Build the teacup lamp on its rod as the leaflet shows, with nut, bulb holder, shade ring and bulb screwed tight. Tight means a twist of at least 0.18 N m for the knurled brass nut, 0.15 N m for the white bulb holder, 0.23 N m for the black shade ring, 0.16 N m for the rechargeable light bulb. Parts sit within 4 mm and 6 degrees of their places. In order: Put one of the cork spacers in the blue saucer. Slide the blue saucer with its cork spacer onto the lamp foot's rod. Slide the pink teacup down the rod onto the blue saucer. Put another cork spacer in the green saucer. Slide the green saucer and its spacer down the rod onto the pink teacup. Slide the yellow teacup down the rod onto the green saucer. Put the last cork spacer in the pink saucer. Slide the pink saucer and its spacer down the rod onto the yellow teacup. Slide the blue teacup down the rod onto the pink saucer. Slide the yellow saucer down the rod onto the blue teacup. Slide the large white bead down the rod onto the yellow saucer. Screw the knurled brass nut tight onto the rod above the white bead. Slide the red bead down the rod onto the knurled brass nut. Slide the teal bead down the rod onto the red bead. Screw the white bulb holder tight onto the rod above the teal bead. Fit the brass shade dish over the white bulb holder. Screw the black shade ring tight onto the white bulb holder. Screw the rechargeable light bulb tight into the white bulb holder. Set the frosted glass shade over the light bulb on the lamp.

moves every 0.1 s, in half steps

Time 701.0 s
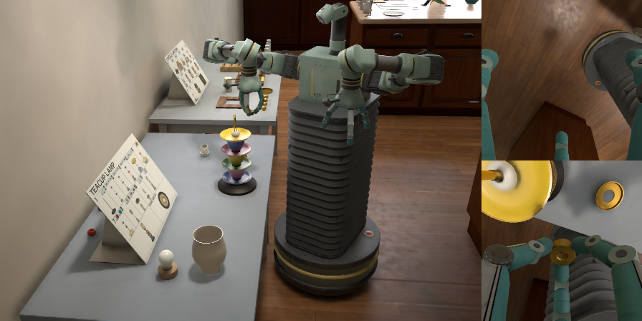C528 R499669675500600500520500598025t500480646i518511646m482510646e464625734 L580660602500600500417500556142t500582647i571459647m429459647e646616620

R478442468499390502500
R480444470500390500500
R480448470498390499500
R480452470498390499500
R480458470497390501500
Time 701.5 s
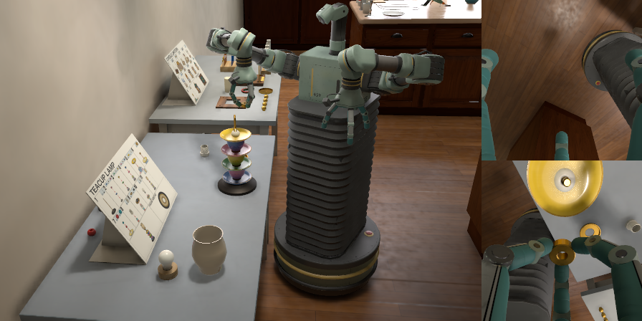C528 R495659668500600500443500582025t500480646i518511646m482510646e470614733 L580660602500600500417500556142t500582647i571459647m429459647e646616620

R478466470499390502500
R480474470499390502500
R480482470500390500500
R480488470500390500500
R480494470500390500500
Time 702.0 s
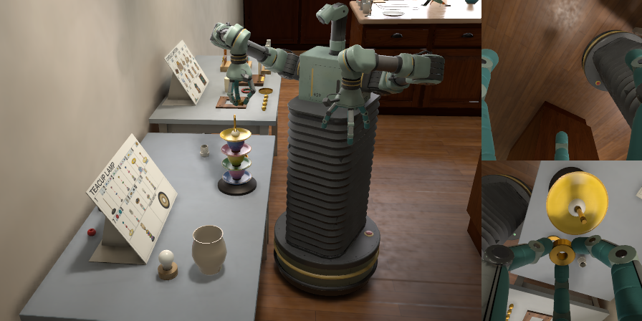C528 R490654661500600500401500515025t500480646i518511646m482510646e474608729 L580660601500600500417500556142t500582647i571459647m429459647e647616620

R480500470499392502500
R481504473499400502500
R484506476500412500500
R486508481500428500500
R489512485500442500500
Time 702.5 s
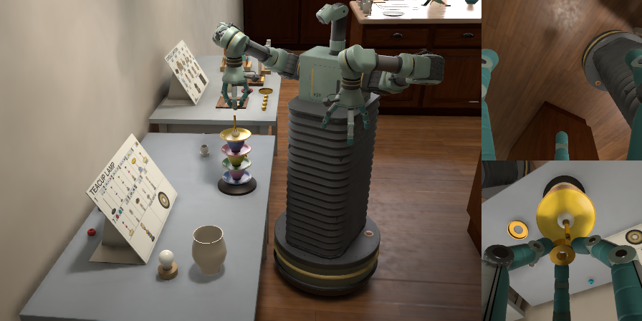C528 R486656655500600500413500451025t500480646i518511646m482510646e477607724 L580660601500600500417500556142t500582647i571459647m429459647e647616620

R493516491500454500500
R496512494498470499500
hold
hold
hold
hold
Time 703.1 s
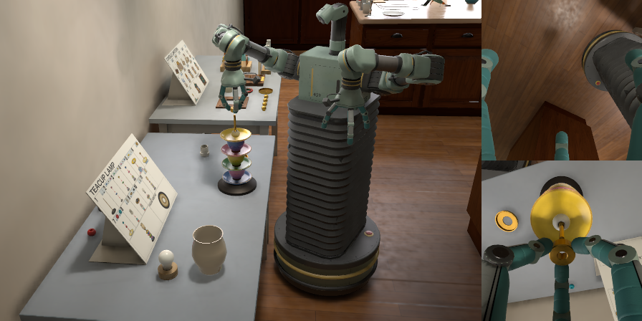C528 R485658653500600500423500437025t500480646i518511646m482510646e477608723 L580660601500600500417500556142t500582647i571459647m429459647e647616620

R501498503
hold
R500500504
Ri491493495m509495496
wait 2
R503508503
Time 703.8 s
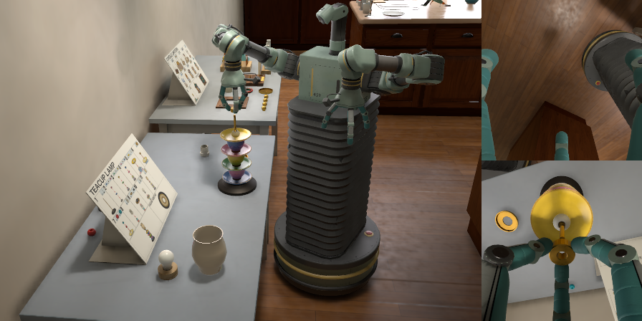C528 R485659653500600500423500437025t500480646i518510646m482510646e477609724 L580660601500600500417500556142t500582647i571459647m429459647e647616620

R503518503
R503522503
R501522503i490495496
R501522503
R501526503
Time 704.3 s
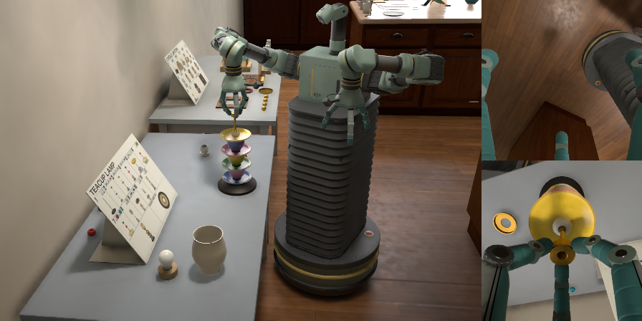C528 R485664653500600500423500437025t500480646i518510646m482510646e475611724 L580660601500600500417500556142t500582647i571459647m429459647e647616620

R501534503e490530487
R501540503
R501542503
R501540503
R501534503
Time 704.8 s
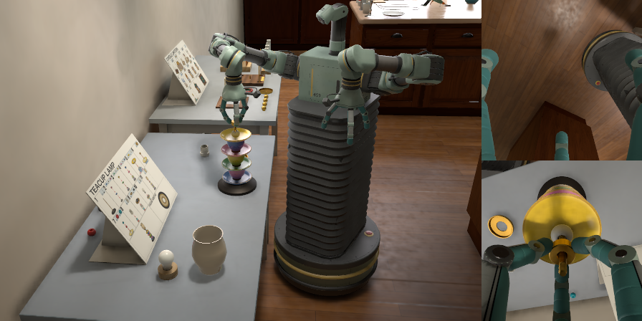C528 R485673653500600500423500437025t500480646i518511646m482510646e473617723 L580660601500600500417500556142t500582647i571459647m429459647e647616620

R501528503
R501516503
hold
hold
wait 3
R501500503
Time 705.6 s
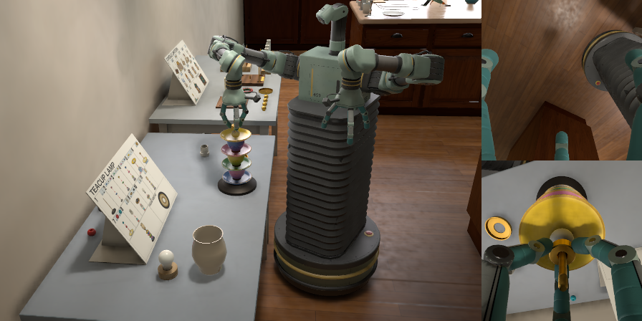C528 R485676653500600500423500437025t500480646i518511646m482510646e472619723 L580660602500600500417500556142t500582647i571459647m429459647e647616620

R501504503
hold
R501504503
R501504503
R501504503
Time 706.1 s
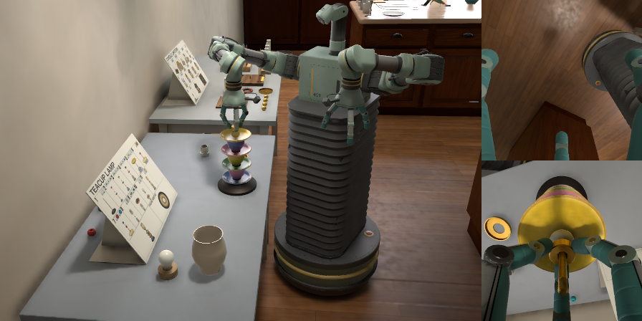C528 R485677653500600500423500437025t500480646i518511646m482510646e471620723 L580660602500600500417500556142t500582647i571459647m429459647e647616620

R503504503
hold
R503504503502500501500
R501498503500500500500
hold
hold
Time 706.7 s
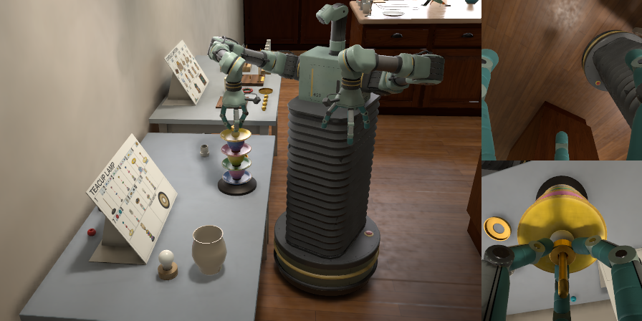C528 R485677653500600500423500437025t500481646i518511646m482511646e471620723 L580660602500600500417500556142t500582647i571459647m429459647e647616620

hold
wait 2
R502498501502546501500t500509496i487491493m513492494
R502498501502592501500t500517492i478486486m522486487
R502498501500628500500t500523487i470482479m529482479
R501498503500638500500m529482479
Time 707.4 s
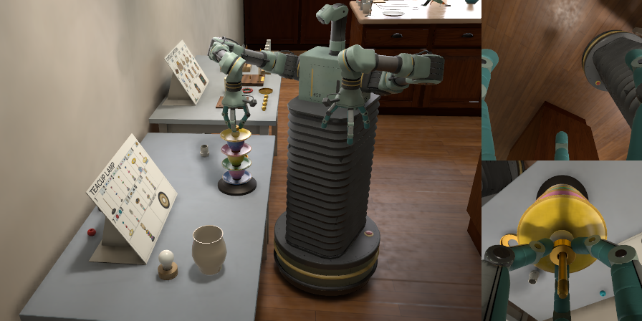C528 R485677653500600501407500464023t500481646i518510646m483510646e471621722 L580660602500600500417500556142t500582647i571459647m429459647e647616620

R501498503498640499500i470483479
R501496503500640500500
R501496503500642500500
R501498503500642500500
R501498503498642499500
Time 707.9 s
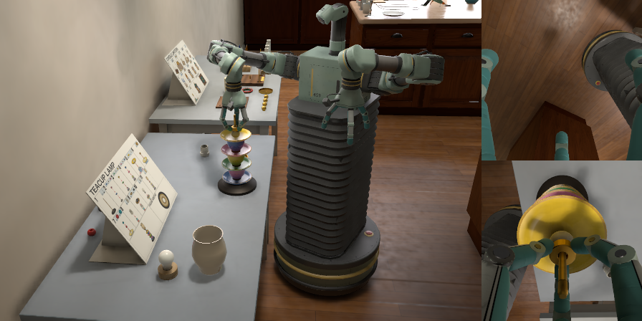C528 R485678653500600500428500570023t500481645i518510645m483510645e470624722 L580660601500600500417500556142t500582647i571459647m429459647e647616620

R503496503498642499500e494526493
R502496505500640500500
R502498505501640498500
R503498503501642498500
R503498503500642500500
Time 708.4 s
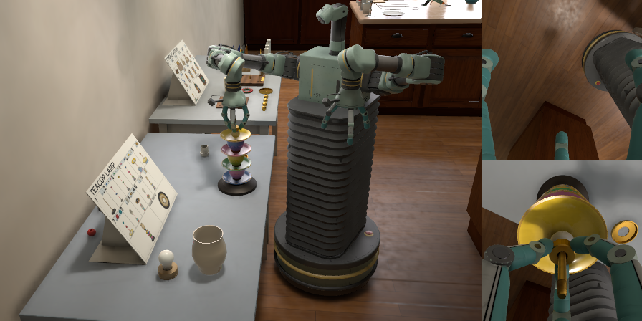C528 R485678653501600499524500597023t500481646i518509645m483510645e469628722 L580660601500600500417500556142t500582647i571459647m429459647e647616620

R503496503500642500500
R503496503500640500500t500523487i469485479m528483480
R503498503501640498500
R503498503501642498500e500534485
R503498503500642500500
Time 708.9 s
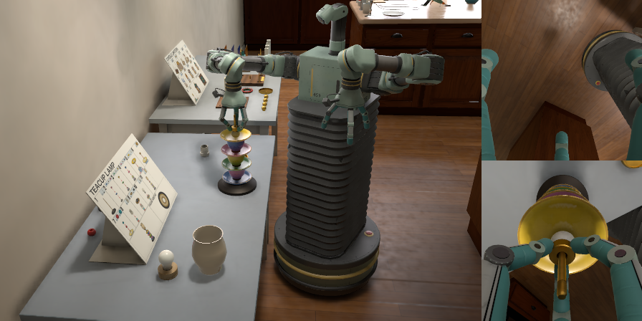C528 R485678653500600499596500528023t500481646i517509645m483509645e468633721 L580660601500600500417500556142t500582647i571459647m429459647e647616620

R503496503500642500500
R503496503500640500500
R503498503500640500500
R503498503500640500500
R504498501500642500500e504514491
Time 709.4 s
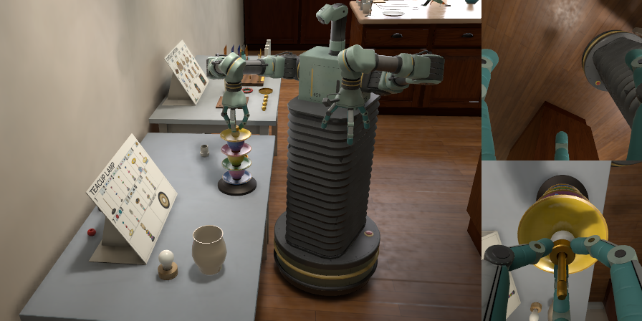C528 R485678653499600500573500432023t500481645i517510645m483509646e468639719 L580660601500600500417500556142t500582647i571459647m429459647e647616620

R504496501499642497500e504506491
R504498501498634499500t500518491i477488486m523487486
R504498501500600500500t500506497i491496496m508495496
R504498501500560500500t500499500i501500500m499500500
Rt500498500i502501500m499501500
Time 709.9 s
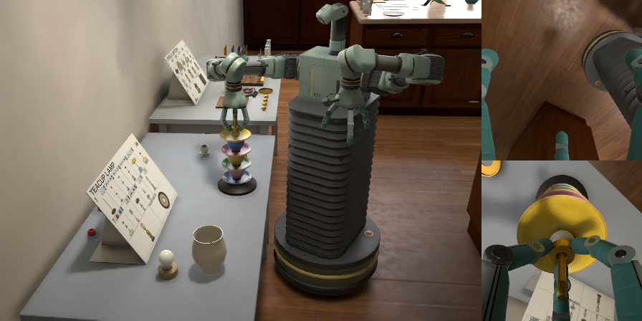C528 R485678653499600500497500400025t500480646i518510646m481510646e468640718 L580660602500600500417500556142t500582647i571459647m429459647e647616620

R501498503t500497500i503501500m498501500
R501498503500502500500t500496500i503502500m498502500
hold
hold
Ri501501500m499501500
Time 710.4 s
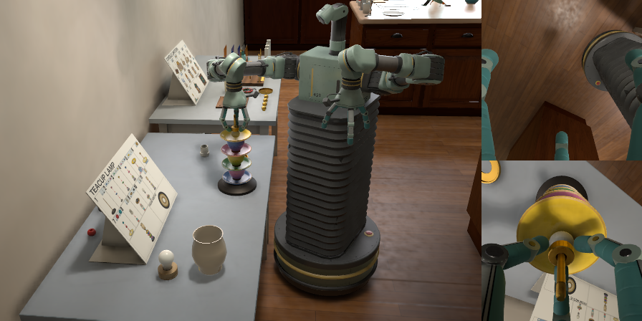C528 R485678653500600500493500400033t500475646i521512646m478512646e468641718 L580660601500600500417500556142t500582647i571459647m429459647e647616620

R499498502500474500500t500499500i502501500m498501500
R499496502500430500500t500498500
R501496503500390500500t500498501i502501501
R501496503500366500500m499501500
R501498503500360500500
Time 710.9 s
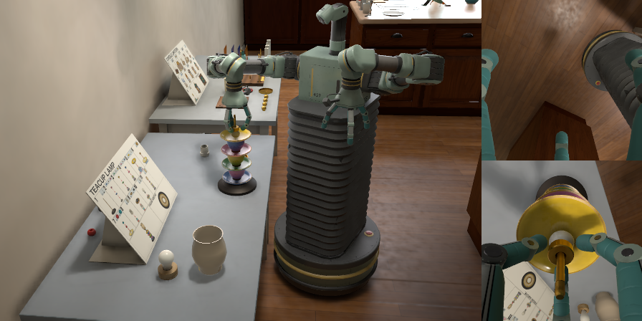C528 R485678653499600500553500415038t500473647i524514647m476513646e468637719 L580660602500600500417500556142t500582647i571459647m429459647e647616620

R500498504500358500500
R499498502500358500500
R501498503500356500500
R501498503500356500500
R501496503500358500500
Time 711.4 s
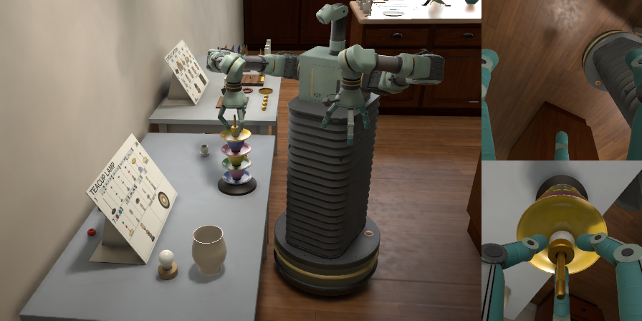C528 R485678653500600500600500505039t500473647i524514647m476514646e469631721 L580660601500600500417500556142t500582647i571459647m429459647e647616620

R501496503500358500500
R501496503500358500500
R501498503500356500500
R501498503500356500500
R501498503500358500500
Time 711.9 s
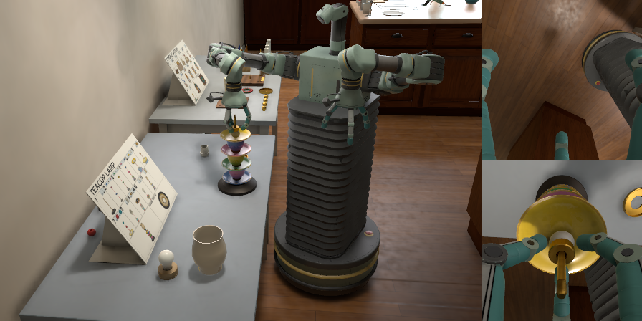C528 R485678653500600500545500589039t500473647i524514647m476514646e470626722 L580660602500600500417500556142t500582647i571459647m429459647e647616620

R501498503500358500500e505492498
R501496503500358500500
R501498503500356500500
R499496502500356500500
R499498502500356500500
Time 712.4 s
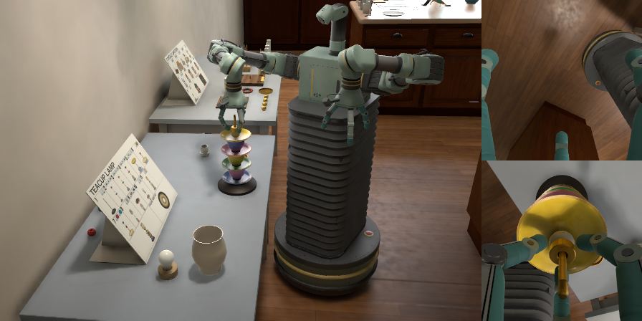C528 R485678653500600500444500583039t500473647i524514647m476514646e471623722 L580660601500600500417500556142t500582647i571459647m429459647e647616620

R501498503500358500500
R501498503500358500500
R501496503500358500500
R501496503500356500500
R500498504500356500500
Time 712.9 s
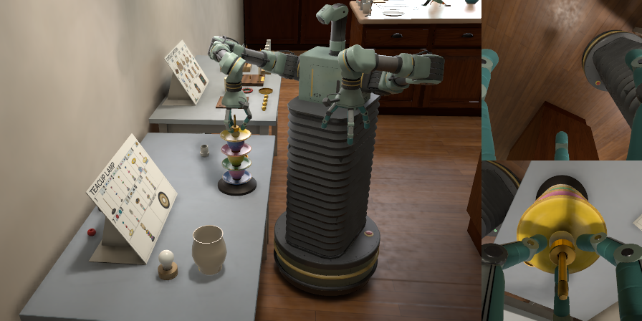C528 R485678653500600500400500492039t500473647i524514647m476514646e472620723 L580660601500600500417500556142t500582647i571459647m429459647e647616620

R501498503500356500500
R501498503500378500500t500509500i493496500m507496500
R501498503500414500500t500511500i490494500m510494500
R501498503500450500500t500503499i496498499m503498499
Rt500510495i487492493m513493494
